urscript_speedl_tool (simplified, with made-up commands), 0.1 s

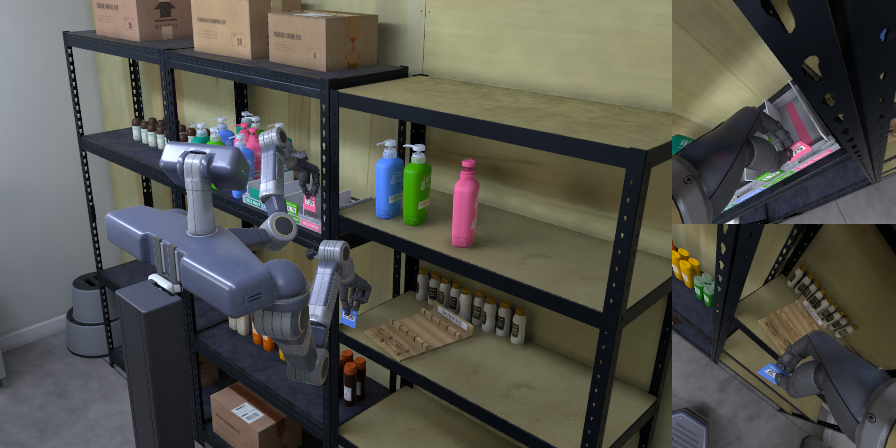R 39 948 1722, -7 99 -8, 62 11 78, 0, tips 15 40 123, 23 53 125, 6 52 125, -10 42 56, -22 42 51. L -84 710 2053, 5 100 4, -73 6 -68, 0, tips 15 -40 124, 23 -54 125, 6 -53 124, -10 -43 56, -22 -42 51. Base. Camera 1139, 0 37 93, 100 0 0

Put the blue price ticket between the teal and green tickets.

right: speedl(in_tool([0.000, 0.000, 0.000, 0.00, 0.00, 0.00]), a=5)
right: rq_move(254)
right: set_thumb([0.000, 0.000, 0.000])
right: set_index([0.000, 0.000, 0.000])
right: set_middle([0.000, 0.000, 0.000])
right: set_ring([0.000, 0.000, 0.000])
right: set_little([0.000, 0.000, 0.000])
left: speedl(in_tool([0.008, -0.005, 0.070, 0.00, 0.00, 0.00]), a=5)
left: rq_move(255)
left: set_thumb([0.000, 0.000, 0.000])
left: set_index([0.000, 0.000, 0.000])
left: set_middle([0.000, 0.000, 0.000])
left: set_ring([0.000, 0.000, 0.000])
left: set_little([0.000, 0.000, 0.000])
set_base([0.000, 0.000, 0.00])
